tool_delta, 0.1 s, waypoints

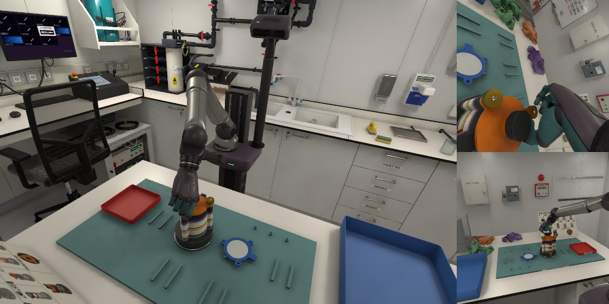R -112 494 508, -33 94 -9, 26 0 -97, 20, tips 17 23 107, 17 71 108, 6 44 74, -10 40 66, -21 39 59. Base. Camera 661, 3 47 88, 100 -6 0

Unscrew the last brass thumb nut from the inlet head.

R501500503500500499487t501511500i502488500m500500500r500500500l500500499 B500500500
